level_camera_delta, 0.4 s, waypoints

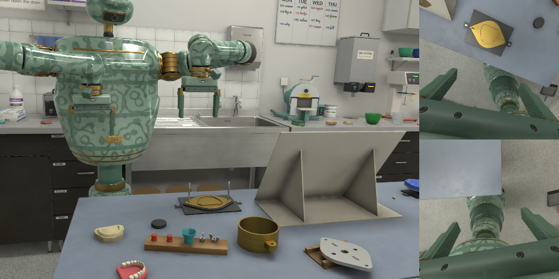R -372 217 1085, 0 100 0, -92 0 -40, 110. L -31 148 1112, 0 100 0, -92 0 -40, 110. Base. Camera 443, 1 20 98, 100 -4 0

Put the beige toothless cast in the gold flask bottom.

R518513464500552500488 L500500500500500500500
